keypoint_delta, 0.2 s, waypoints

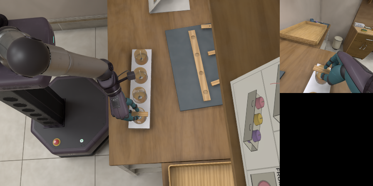R -106 1126 300, 47 88 -2, -5 0 -100, 6, tips 16 30 125, 16 59 126, 7 44 67, -10 42 60, -21 41 54. Base. Camera 2010, -8 94 32, 100 8 0

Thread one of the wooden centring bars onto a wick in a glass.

R500500500499501494500501506t500504499i500496499m500500501r500500499l500500500 B500500500
